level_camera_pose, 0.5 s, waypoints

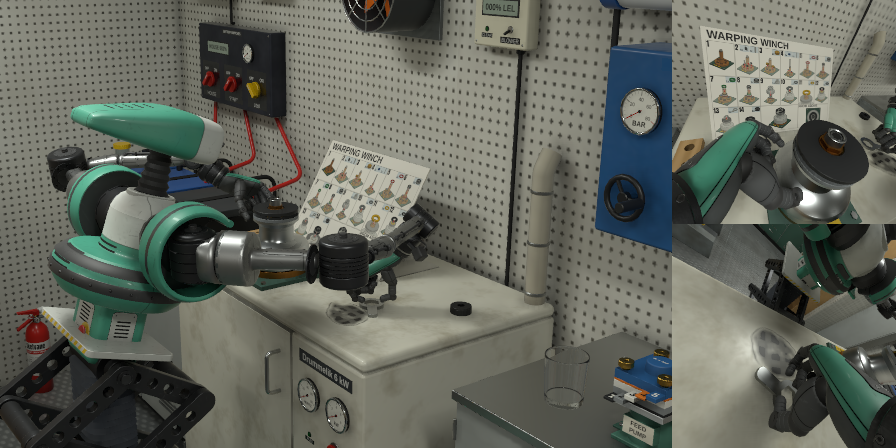R 84 768 1934, -1 99 17, -100 1 -9, 19, tips 17 23 106, 17 71 108, 6 44 74, -10 40 66, -22 39 59. L -187 649 2241, 40 70 -60, -82 -2 -57, 44, tips 15 -6 124, 15 -87 125, 7 -43 74, -10 -40 66, -21 -39 60. Base. Camera 1595, 0 29 96, 100 0 0
R521692734499599517400501491019t500500500i500500500m500500500r500500500l500500500 L453662810540570440418498443044t500500500i500500500m500500500r500500500l500500500 B500500500

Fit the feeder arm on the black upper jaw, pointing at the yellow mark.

R521698734501598518400501499019i500499500l500500499 Ll501500500
